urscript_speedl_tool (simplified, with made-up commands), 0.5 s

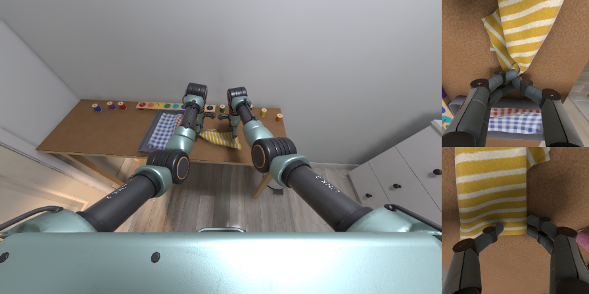R 67 628 515, 0 100 -1, -9 1 100, 39, tips 0 -29 145, 12 27 146, -12 27 146. L -117 600 505, -10 99 1, -7 0 -100, 0, tips 0 3 142, 12 -5 145, -12 -5 145. Base. Head 0 56. Camera 649, 0 83 56, 100 0 0

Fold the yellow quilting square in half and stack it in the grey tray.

right: speedl(in_tool([0.009, 0.006, 0.020, 0.01, 0.00, -0.04]), a=5)
right: rq_move(176)
right: set_thumb([0.000, 0.000, 0.000])
right: set_index([0.000, 0.000, 0.000])
right: set_middle([0.000, 0.000, 0.000])
left: speedl(in_tool([0.000, 0.001, -0.001, 0.00, 0.00, 0.00]), a=5)
left: rq_move(255)
left: set_thumb([0.000, 0.000, 0.000])
left: set_index([0.000, 0.000, 0.000])
left: set_middle([0.000, 0.000, 0.000])
set_base([0.000, 0.000, 0.000])
set_head([0.00, 0.00])
